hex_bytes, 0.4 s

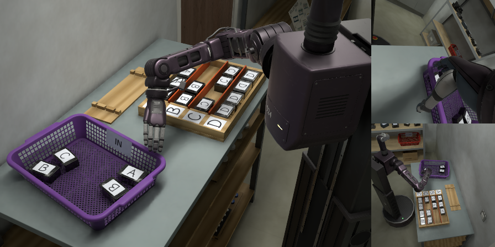R -78 813 992, -11 99 3, 6 3 -100, 81, tips 13 -15 100, 18 94 102, 3 95 103, -11 95 100, -24 92 82. Base. Camera 924, 0 61 79, 100 -1 0

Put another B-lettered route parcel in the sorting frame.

477B2E8906EC79C2E5000800800800800800800800800800800800800800800800800800800
